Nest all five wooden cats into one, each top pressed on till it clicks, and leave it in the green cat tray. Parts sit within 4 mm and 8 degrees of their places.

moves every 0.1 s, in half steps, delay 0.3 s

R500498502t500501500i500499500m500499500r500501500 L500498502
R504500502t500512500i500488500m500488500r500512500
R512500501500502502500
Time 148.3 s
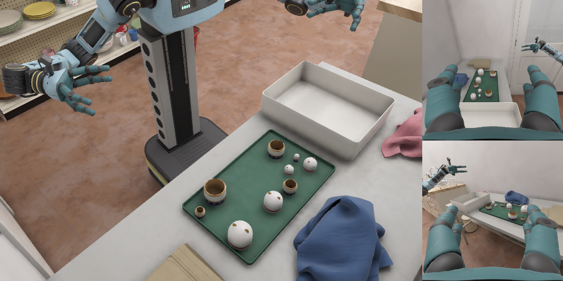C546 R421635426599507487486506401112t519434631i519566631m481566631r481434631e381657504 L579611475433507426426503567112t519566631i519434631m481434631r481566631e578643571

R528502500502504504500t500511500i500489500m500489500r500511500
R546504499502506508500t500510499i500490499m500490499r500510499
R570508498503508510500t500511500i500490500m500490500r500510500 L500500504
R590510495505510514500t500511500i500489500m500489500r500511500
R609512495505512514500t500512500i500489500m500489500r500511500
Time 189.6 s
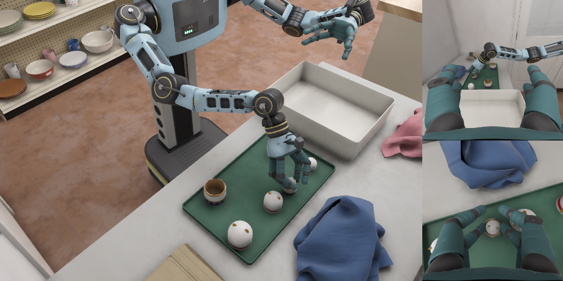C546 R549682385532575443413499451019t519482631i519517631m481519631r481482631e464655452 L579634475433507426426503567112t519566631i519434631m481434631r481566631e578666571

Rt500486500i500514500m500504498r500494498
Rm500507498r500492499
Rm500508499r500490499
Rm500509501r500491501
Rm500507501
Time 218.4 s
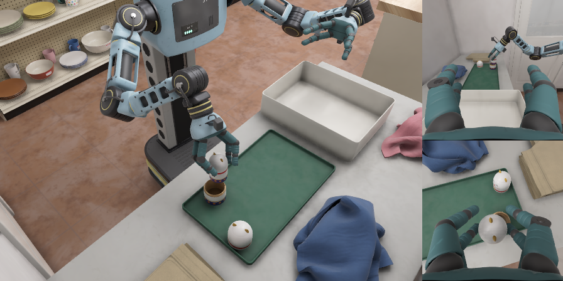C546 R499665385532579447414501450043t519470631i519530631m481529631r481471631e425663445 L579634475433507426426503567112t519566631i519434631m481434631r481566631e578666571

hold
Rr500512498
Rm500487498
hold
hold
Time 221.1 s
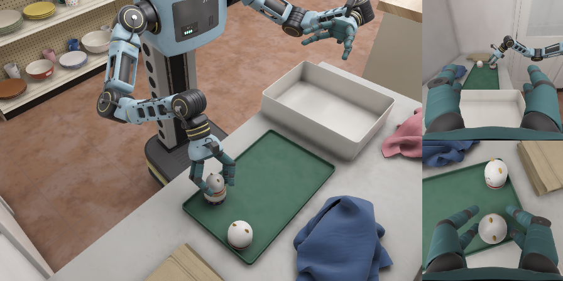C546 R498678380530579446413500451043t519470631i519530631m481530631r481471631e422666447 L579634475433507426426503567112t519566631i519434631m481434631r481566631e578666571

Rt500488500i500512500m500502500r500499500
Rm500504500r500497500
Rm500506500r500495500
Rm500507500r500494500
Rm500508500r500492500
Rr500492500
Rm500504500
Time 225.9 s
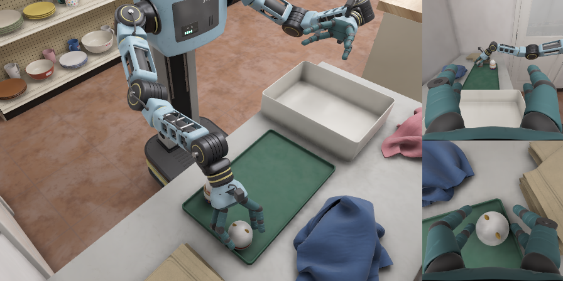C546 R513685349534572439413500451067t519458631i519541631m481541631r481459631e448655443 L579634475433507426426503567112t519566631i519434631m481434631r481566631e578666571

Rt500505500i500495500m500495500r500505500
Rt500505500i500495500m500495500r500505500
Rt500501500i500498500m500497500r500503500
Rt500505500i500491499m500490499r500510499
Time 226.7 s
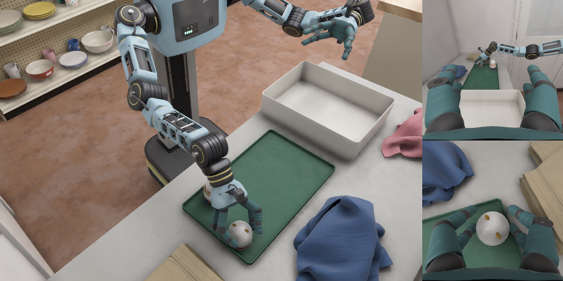C546 R513685349534572439413500451047t519468631i519531631m481536631r481465631e448655443 L579634475433507426426503567112t519566631i519434631m481434631r481566631e578666571

R500492504t500491502r500504500
R500482504m500494500r500506500e500486494
R498464504
R496446504m500493499r500507499
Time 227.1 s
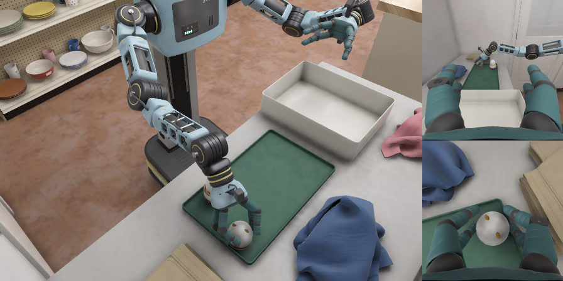C546 R513685349534572439413500451044t519469631i519529631m481536631r481464631e448655443 L579634475433507426426503567112t519566631i519434631m481434631r481566631e578666571

R491426511m500492499r500508499
R489412523m500491499
R479404543m500491499r500509499
R470406560m500490499
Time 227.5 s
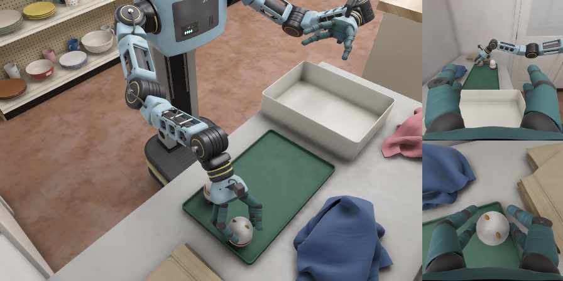C546 R513678350534572439413500451047t519468631i519532631m481536631r481465631e446652442 L579634475433507426426503567112t519566631i519434631m481434631r481566631e578666571

R461420578r500510499
R457438588m500489498r500511498
R457462588m500488498e440524502
R461484582502500502500r500512498
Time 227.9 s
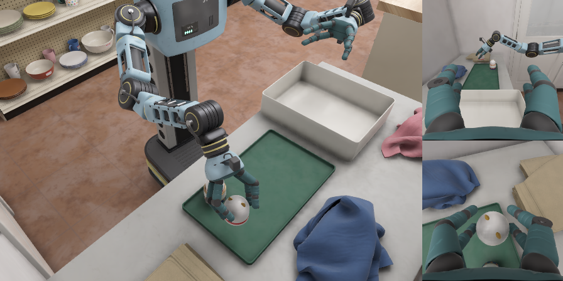C546 R509663358535571439413500451047t519468631i519532631m481535631r481465631e439654441 L579634475433507426426503567112t519566631i519434631m481434631r481566631e578666571

R468504568m500487498
R475516553r500513498
R484520535m500486498
R489518521r500514498
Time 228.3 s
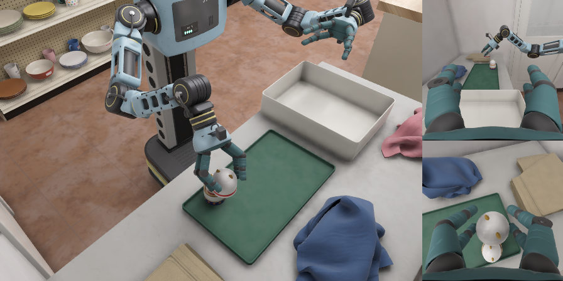C546 R503658370534571439413500451048t519468631i519532631m481535631r481465631e431657442 L579634475433507426426503567112t519566631i519434631m481434631r481566631e578666571

R495512512m500485498
Rr500515498
Rm500484497r500516497
hold
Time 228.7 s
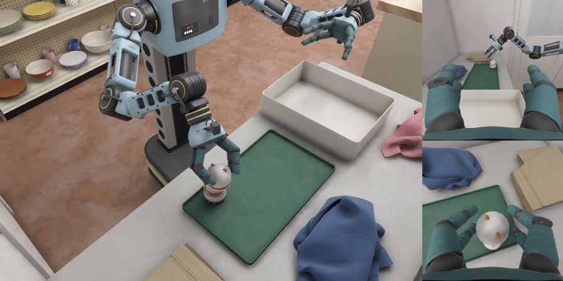C546 R500661376534572439413500451048t519468631i519532631m481535631r481465631e425661444 L579634475433507426426503567112t519566631i519434631m481434631r481566631e578666571

Rm500483497r500517497
hold
R498498504m500482497r500518497
R496500508
R491500513r500519497
R487502521m500481496
R484510525r500520496
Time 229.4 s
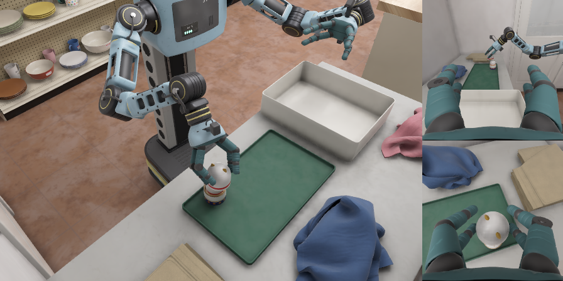C546 R500662376534572440413500451048t519468631i519532631m481535631r481465631e425661444 L579634475433507426426503567112t519566631i519434631m481434631r481566631e578666571

R487526523m500480496
R491538517r500521496
R495542510m500479496
R496542504
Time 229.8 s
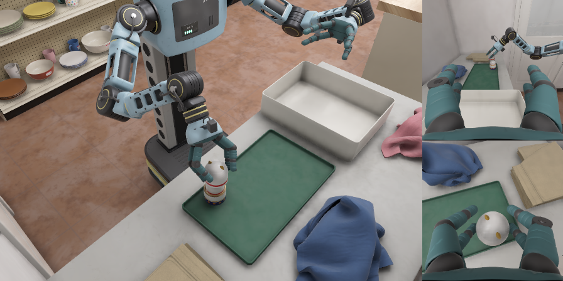C546 R498663380534572439413500451048t519468631i519532631m481535631r481465631e422663445 L579634475433507426426503567112t519566631i519434631m481434631r481566631e578666571

R498536502m500478495r500522496
R498530502
R498524502m500477495r500523495
R498516502
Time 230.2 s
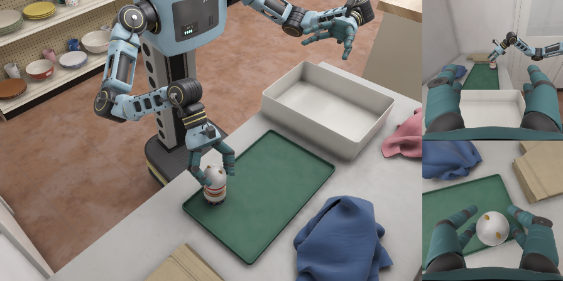C546 R498670381534572439413500451048t519468631i519532631m481535631r481465631e419666447 L579634475433507426426503567112t519566631i519434631m481434631r481566631e578666571

R498512502m500476495r500524495
Rm500476494
Rm500475494
Rr500525494
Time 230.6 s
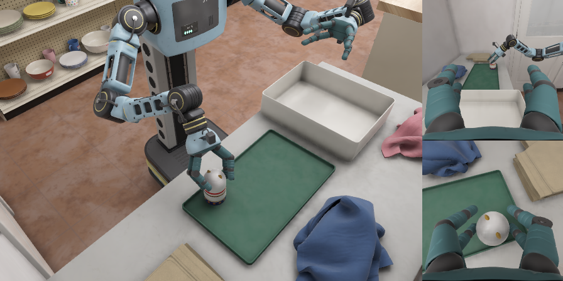C546 R498674381534572439413500451048t519468631i519532631m481535631r481466631e419667448 L579634475433507426426503567112t519566631i519434631m481434631r481566631e578666571

hold
Rm500474494r500526494
Rm500474493
Rt500501500i500499500m500486498r500514498
R500502502t500507498i500489498m500485497
R500504502t500517496i500475493m500474493r500526493
R500508502t500524492i500464486m500461486r500539486e496498500
R498512502t500518494i500473489m500463487r500538487
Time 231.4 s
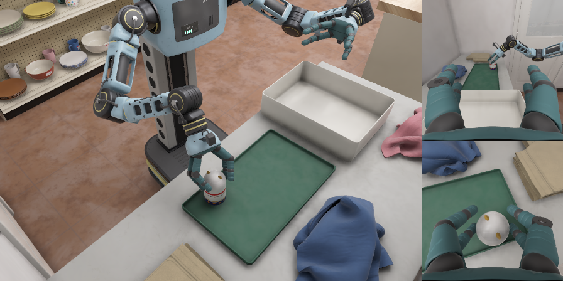C546 R498675381534572440413500451047t519468631i519531631m481535631r481465631e418668448 L579634475433507426426503567112t519566631i519434631m481434631r481566631e578666571

R498514500t500489504i500518505m500493500r500507500
R500518500t500482506i500531509m500492500r500508500
R500518500t500483505i500536509m500491500r500509500
R500514500t500493501i500525503m500488499r500511499
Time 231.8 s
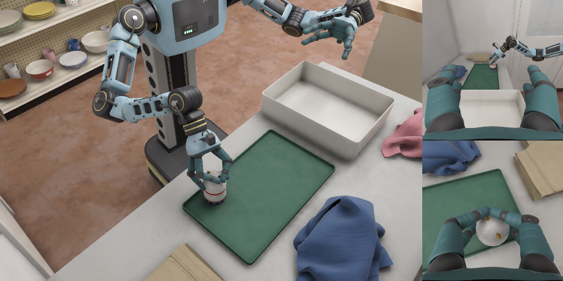C546 R498675381534572439413500451000t519488626i519504623m481535631r481466631e418667448 L579634475433507426426503567112t519566631i519434631m481434631r481566631e578666571

R498508502t500498500i500504500m500487499r500513499
Ri500494499m500486498r500514498
Rm500485498r500515498
Rm500484498r500516498
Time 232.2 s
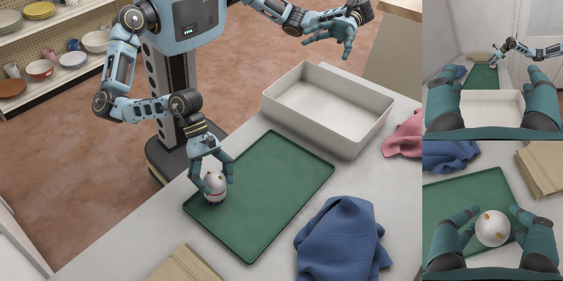C546 R498677381534572439413500451050t519471631i519537632m481535632r481465632e418668449 L579634475433507426426503567112t519566631i519434631m481434631r481566631e578666571

Ri500497500m500482498r500517497
Rm500481497r500519497
R500504502t500486500i500513500m500496499r500504499
R500500502t500479500i500521500m500506500r500495500
Rt500481500m500509500r500492500
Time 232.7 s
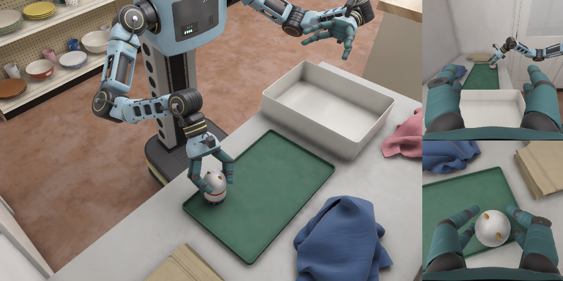C546 R498677381534572439413500451042t519471631i519529631m481535632r481465632e417668449 L579634475433507426426503567112t519566631i519434631m481434631r481566631e578666571

Rm500510500r500490500
R498496502m500510500r500489500
Rm500508499
Rr500494499
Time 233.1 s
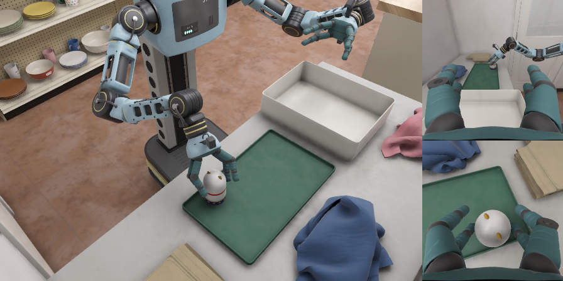C546 R498677381534572440413500451078t519452631i519547631m481540632r481460632e418668449 L579634475433507426426503567112t519566631i519434631m481434631r481566631e578666571

hold
hold
hold
R500490502
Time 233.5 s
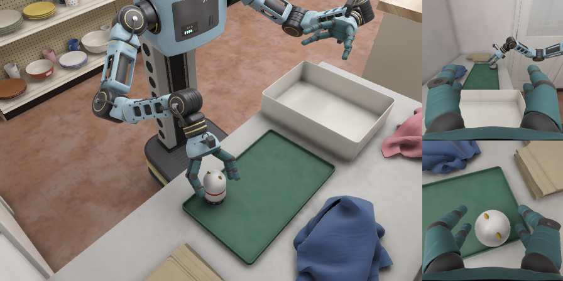C546 R498677381534572440413500451083t519450631i519550631m481549631r481451631e417668449 L579634475433507426426503567112t519566631i519434631m481434631r481566631e578666571

R500478502
R498458502
R496438506
R489416521
R480402537
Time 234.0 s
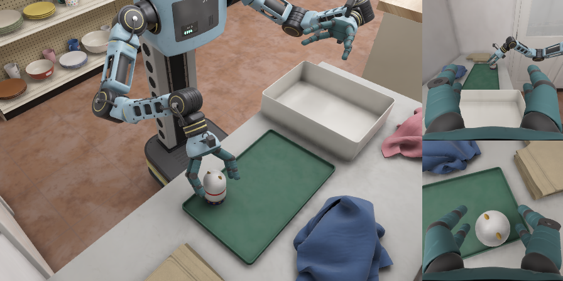C546 R498675381534572440413500451083t519450631i519550631m481550631r481450631e418667448 L579634475433507426426503567112t519566631i519434631m481434631r481566631e578666571

R471406552
R464418560e485476489
R464436558e480480493
R469452552
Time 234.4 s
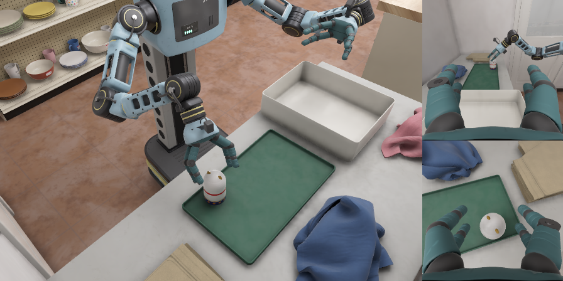C546 R496662384534572439413500451083t519450631i519550631m481550631r481450631e419663446 L579634475433507426426503567112t519566631i519434631m481434631r481566631e578666571

R478468539
R484480527
R491488515
hold
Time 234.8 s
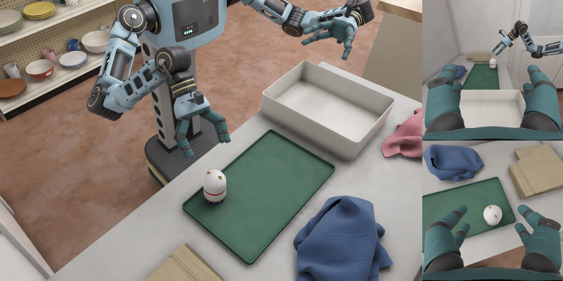C546 R490651393534572439413500451083t519450631i519550631m481550631r481450631e415661445 L579634475433507426426503567112t519566631i519434631m481434631r481566631e578666571

hold
hold
hold
hold
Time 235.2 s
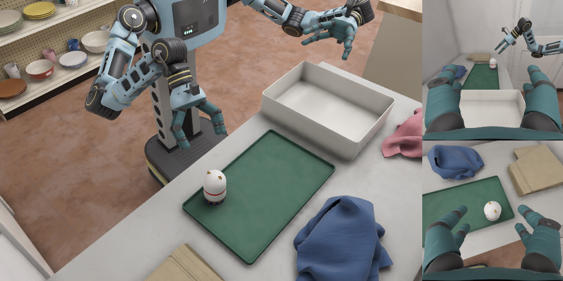C546 R489649396534572439413500451083t519450631i519550631m481550631r481450631e415660445 L579634475433507426426503567112t519566631i519434631m481434631r481566631e578666571

hold
hold
hold
hold
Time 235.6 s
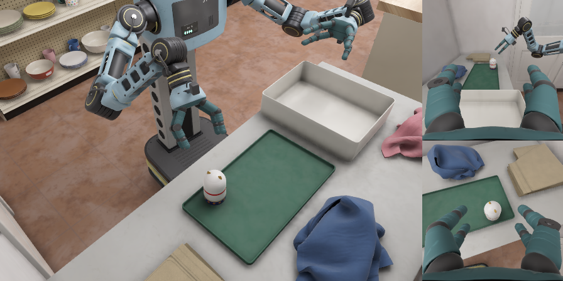C546 R489649396534572440413500451083t519450631i519550631m481550631r481450631e415660445 L579634475433507426426503567112t519566631i519434631m481434631r481566631e578666571

hold
hold
hold
hold
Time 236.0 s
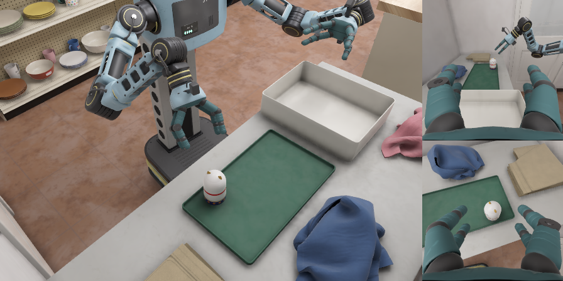C546 R489649396534572440413500451083t519450631i519550631m481550631r481450631e415660445 L579634475433507426426503567112t519566631i519434631m481434631r481566631e578666571

done
